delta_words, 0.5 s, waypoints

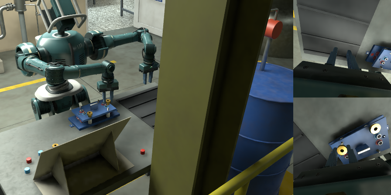R -165 920 1532, 0 100 -1, -91 0 -41, 29. L 57 872 1704, -1 100 0, -78 0 -63, 30. Base. Camera 1041, 3 50 87, 100 -6 0

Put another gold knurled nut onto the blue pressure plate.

R down 24 away 2 close 5 L right 0 B500500500
